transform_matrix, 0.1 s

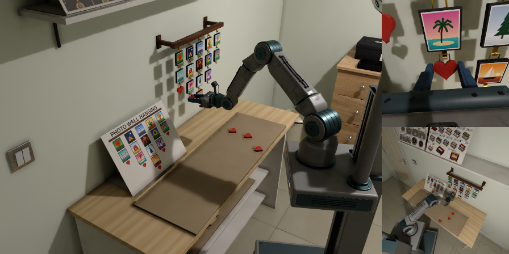R 635 -436 223, 89 -42 -16, -43 -90 0, 45. Base. Camera 388 1290 1061, 13 -85 -50, -99 -14 -1
matrix: 0.150 -0.430 0.890 0.635 -0.067 -0.903 -0.425 -0.436 0.987 0.004 -0.164 0.223; gripper: 0.045
base: 0.000 0.000 0.000

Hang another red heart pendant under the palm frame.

matrix: 0.101 -0.430 0.897 0.639 -0.040 -0.903 -0.429 -0.439 0.994 0.007 -0.108 0.217; gripper: 0.037
